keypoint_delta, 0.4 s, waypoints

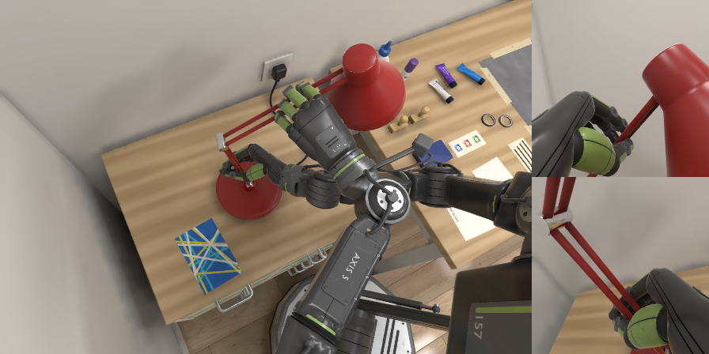R -5 761 293, -83 53 -20, -25 -2 97, 0, tips 14 48 120, 22 52 125, 4 50 123, -12 55 119, -28 87 110. L 114 521 341, -29 56 78, 61 73 -30, 0, tips 20 -43 121, 24 -58 126, 4 -58 124, -12 -52 121, -28 -54 109. Camera 1646, 10 93 35, 99 -11 0

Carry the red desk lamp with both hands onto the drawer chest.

R506503497500500497498500506t503520489i497473485m501495497r500500500l500500500 L508508495502505497501506498t501468481i495525488m501511496r501505498l500499500
